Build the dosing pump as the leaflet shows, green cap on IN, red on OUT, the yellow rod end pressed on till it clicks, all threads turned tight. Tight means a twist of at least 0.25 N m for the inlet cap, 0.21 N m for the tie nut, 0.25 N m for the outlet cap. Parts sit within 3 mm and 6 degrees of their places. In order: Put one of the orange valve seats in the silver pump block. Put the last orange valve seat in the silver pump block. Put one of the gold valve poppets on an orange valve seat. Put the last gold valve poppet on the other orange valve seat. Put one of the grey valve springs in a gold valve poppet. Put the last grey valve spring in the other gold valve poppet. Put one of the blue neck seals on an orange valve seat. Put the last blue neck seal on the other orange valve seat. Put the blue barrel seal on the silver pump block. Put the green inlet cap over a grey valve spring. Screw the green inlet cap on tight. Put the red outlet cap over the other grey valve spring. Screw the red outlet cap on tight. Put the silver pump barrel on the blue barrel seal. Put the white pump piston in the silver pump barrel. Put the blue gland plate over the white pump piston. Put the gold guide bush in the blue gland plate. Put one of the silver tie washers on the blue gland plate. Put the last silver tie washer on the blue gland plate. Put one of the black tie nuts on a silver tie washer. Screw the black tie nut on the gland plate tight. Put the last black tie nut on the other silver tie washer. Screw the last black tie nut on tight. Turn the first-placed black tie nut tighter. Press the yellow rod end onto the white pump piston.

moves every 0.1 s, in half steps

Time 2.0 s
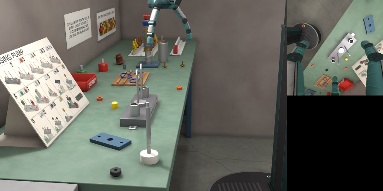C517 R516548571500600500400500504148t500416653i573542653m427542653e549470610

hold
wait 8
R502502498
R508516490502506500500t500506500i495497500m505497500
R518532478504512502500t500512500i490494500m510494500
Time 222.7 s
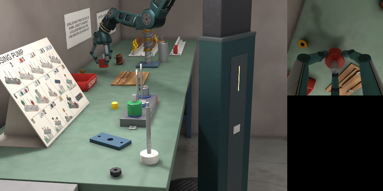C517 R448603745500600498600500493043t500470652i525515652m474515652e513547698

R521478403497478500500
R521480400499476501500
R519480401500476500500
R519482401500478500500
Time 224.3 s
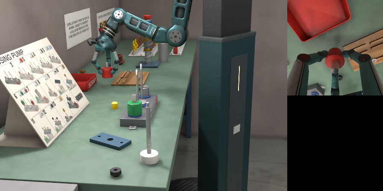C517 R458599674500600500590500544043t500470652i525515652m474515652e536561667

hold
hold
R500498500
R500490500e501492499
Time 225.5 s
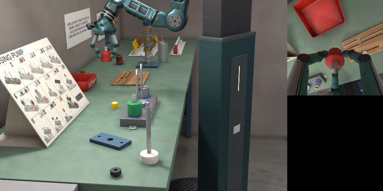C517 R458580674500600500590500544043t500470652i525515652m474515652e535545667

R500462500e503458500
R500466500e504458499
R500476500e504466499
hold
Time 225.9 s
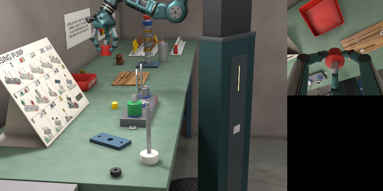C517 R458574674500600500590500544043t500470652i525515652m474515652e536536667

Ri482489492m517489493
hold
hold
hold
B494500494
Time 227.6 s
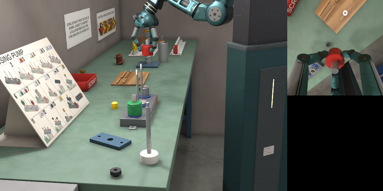C517 R505574665499600501600501508043t500470652i525515652m474515652e573536631

Rt500514495i483489492m517489493
Ri483489492m517488492
Ri483489492m517488492
R502498496i483489492m517488492
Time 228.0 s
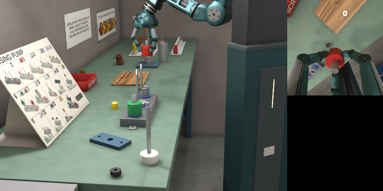C517 R503574666500600500600500508043t500470652i525515652m474515652e573536631

Ri483489492m517488492
Ri483489492m517488492
Ri483489492m517488492
Ri483489492m517488492
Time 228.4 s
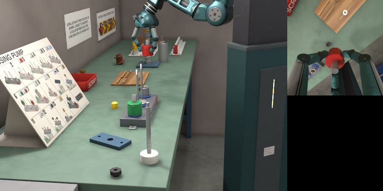C517 R504574665500600500600500508043t500470652i525515652m474515652e573536631

Ri483489492m517488492
R501500494500498500500i483489492m517488492
R500502476499494502500i483489492m517488492
R497506454497486505500i483489492m517488492
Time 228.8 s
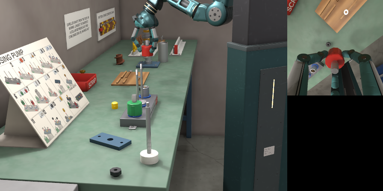C517 R504574663499600500599501510043t500470652i525515652m474515652e574536630

R494512433497478507500i483489492m517488492
R489516415497472505500i483489492m517488492
R488518404500470504500i483489492m517488492
R488520399501468503500i483489492m517488492
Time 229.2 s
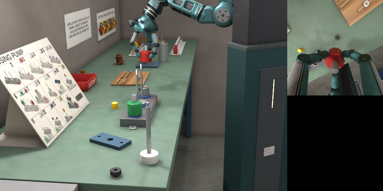C517 R502578646496600498596505529043t500470652i525515652m474515652e580537626

R488524399500468500500i483489492m517488492
R487528401501468498500i483489492m517488492
R490530403502468496500i483489492m517488492
R495530407502468496500i483489492m517488492
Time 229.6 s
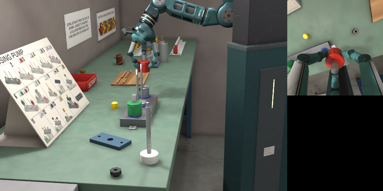C517 R499584624497600500586502551043t500470652i525515652m474515652e580537624

R499530422502472496500i483489492m517488492
R502530444501480498500i483489492m517488492
R503528470498490499500i483489492m517488492
R502522490498496499500i483489492m517488492
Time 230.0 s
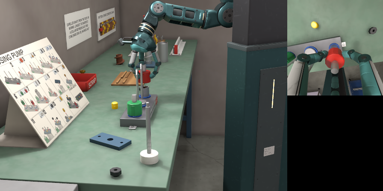C517 R499590611499600501577500564043t500470652i525515652m474515652e579537624

R501512498i483489492m517488492
Ri483489492m517488492
Ri483489492m517488492
Ri483489492m517488492
R500500500i483489492m517488492
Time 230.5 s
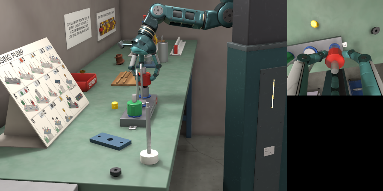C517 R500592611500600500577500564043t500470652i525515652m474515652e579537624

R498502499i483489492m517488492
R498504499i483489492m517488492
R498508499i483489492m517488492
R500514500i483489492m517488492
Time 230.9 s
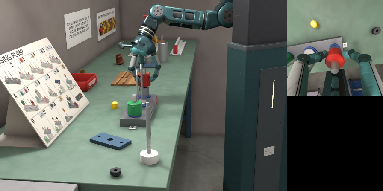C517 R499593611500600500577500564043t500470652i525515652m474515652e579537624

R500516500i483489492m517488492
R500520500i483489492m517488492
R500526500i483489492m517488492
R500530500i483489492m517488492
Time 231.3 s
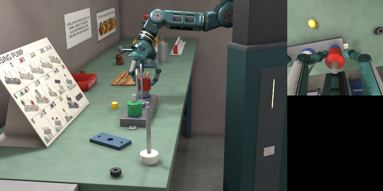C517 R499597611500600500577500564043t500470652i525515652m474515652e579537624

R500526500i483489492m517488492
R500518500i483489492m517488492
R500508500i483489492m517488492
Ri483489493m517488492
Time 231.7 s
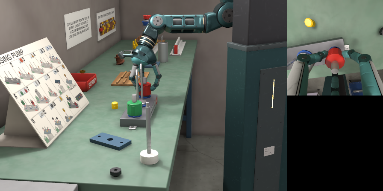C517 R500602611500600500577500564043t500470652i525515652m474515652e579537624

Ri483489493m517488492
Ri483489492m517488492
Rt500509497i489492496m511492496
Rt500502499i497498499m503498499
Rt500499500i501500500m499500500
Rt500499500i501501500m499501500
Rt500498500i501501500m499501500
Rt500498500i502501500m498501500
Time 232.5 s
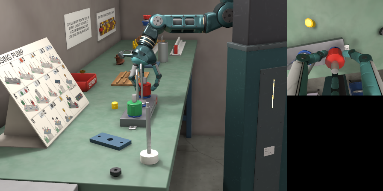C517 R499601611499600500577500564047t500468652i527516652m472516652e579537624

Rt500493500i507504500m494503500
Rt500490500i510506500m490506500
R500500500m492505500
hold
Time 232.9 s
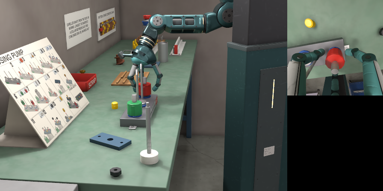C517 R499602611499600500577500564066t500458652i536521653m464521652e579537624

Rm499501500
hold
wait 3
R504500500493500501500
R506500501486500502500
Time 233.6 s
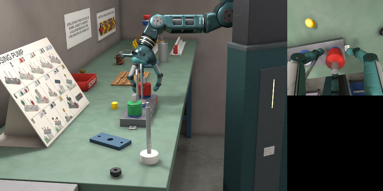C517 R499602611499600498577502564070t500457652i538522653m462522652e579537624

R506502501484500501500
R506504501486500502500
R506504501486500502500
R501502512486500502500
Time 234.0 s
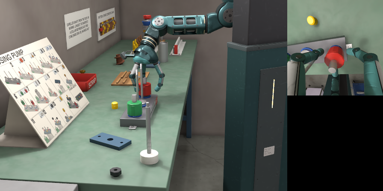C517 R501602611498599487576510564070t500457652i538522653m462522652e581537624

R483500550
R466498563497500501500
R453500515
R456500457
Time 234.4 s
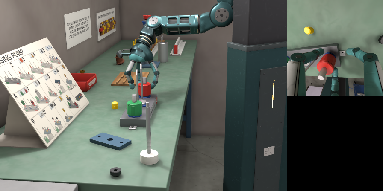C517 R495602618497598483576513563072t500457652i538522653m460523652e574537626

R470498422
R489498429m512493500
R536500479m514492499
R563502536m506497500
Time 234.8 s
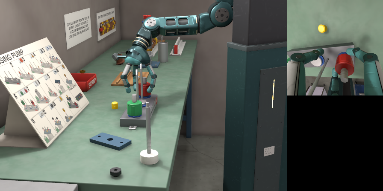C517 R495602607497599483576513564070t500457652i538522653m463522653e575537624

R530500576m501500500
R483498574m498501500
R455500516
R451502455
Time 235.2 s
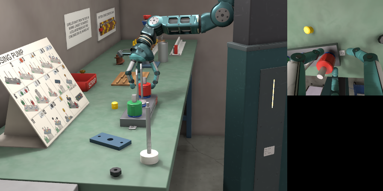C517 R495602619497598483576514563071t500457652i538522653m461523652e574537626

R467500420
R489498429m512493500
R538500480m514492499
R564500537m506497500
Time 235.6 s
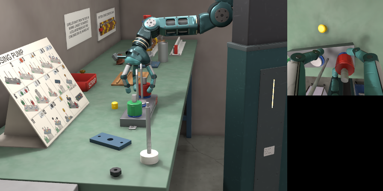C517 R495602607497599483576513563070t500457652i538522653m463522652e575537624

R530498576m501500500
R483498574m498501500
R453500515
R448502456
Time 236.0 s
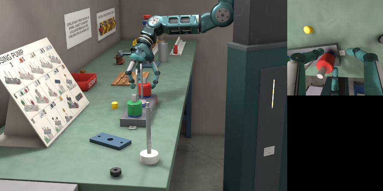C517 R495602619497598483576514563071t500457652i538522653m461523652e574537626

R467500420
R491498430m512493500
R540500481m514492499
R563500536m506496500
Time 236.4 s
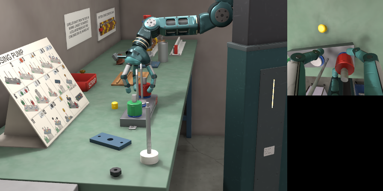C517 R495602607497599483576513563070t500457652i538522653m462522652e575537624

R530500576m501500500
R483500574
R453500515m498501500
R448500456
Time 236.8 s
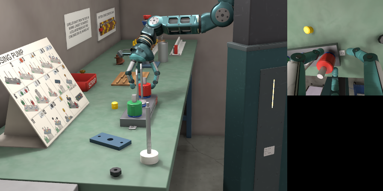C517 R495602619497598483576514563071t500457652i538522653m461523652e574537626

R467500420
R491498430m512493500
R538500480m514492499
R569500523m506496500
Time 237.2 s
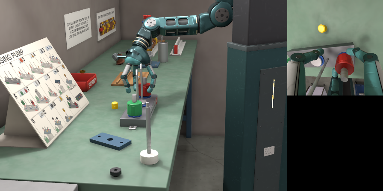C517 R495602607497599483576513563070t500457652i538522653m462522652e575537624

R550498526m501499500
Rm499501500
Rm498501500
hold
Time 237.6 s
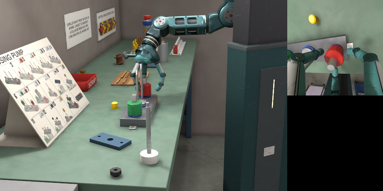C517 R502602610497598483576514563069t500457652i538522653m463521652e581537624

R496502498
hold
R503500504
hold
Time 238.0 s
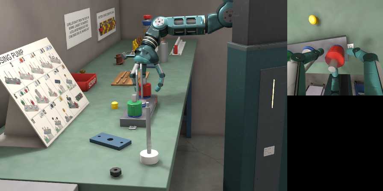C517 R501602610497598483576513563070t500457652i538522653m463522652e581537624

hold
hold
R483502541
R468500573
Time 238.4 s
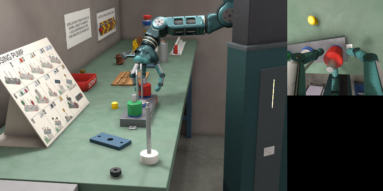C517 R500602614497599483576513563070t500457652i538522653m463522652e580537625

R454498532
R453500469
R468500427
R484498422m511494500
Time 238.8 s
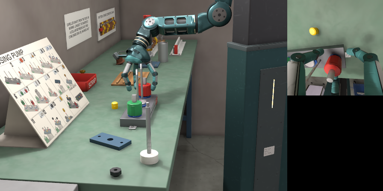C517 R493602612498598482576513564079t500457652i538522653m451528653e571536625

R525500465m515491499
R561500524
R539498572m501499500
R493498581
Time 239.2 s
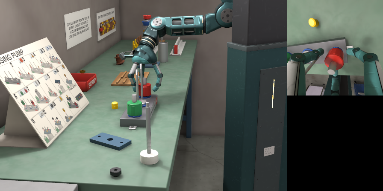C517 R499602614497598483576513563068t500457652i538522653m465520652e579537625

R460500530
R448502465m498501500
R464502426
R482498421m510494500
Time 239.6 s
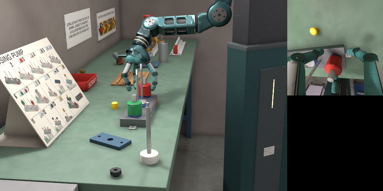C517 R493602612498598482576513564079t500457652i538522653m451528653e572536625

R528500469m515491499
R565500526m508495499
R539498572m501499500
R493498581
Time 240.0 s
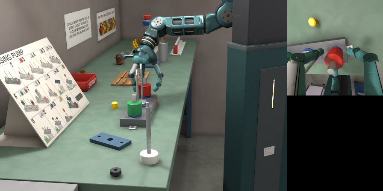C517 R500602614497598483576514563068t500457652i538522653m465520652e579537625

R458500529
R448502465m499501500
R464502426
R481498423m510494500
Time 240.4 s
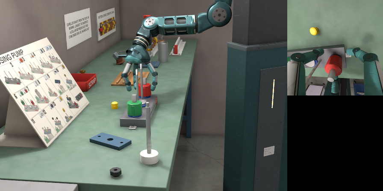C517 R493602612498598482576513564079t500457652i538522653m451528653e572536625

R528500469m514492499
R565500526m508495499
R539500572m502499500
R491498580m499501500
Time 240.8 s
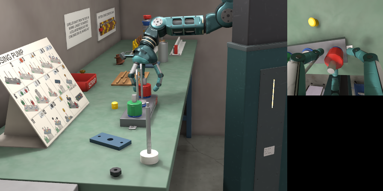C517 R500602614497598483576514563068t500457652i538522653m465520652e579537625

R457500531
R448502465
R464502426
R484498422m510494500
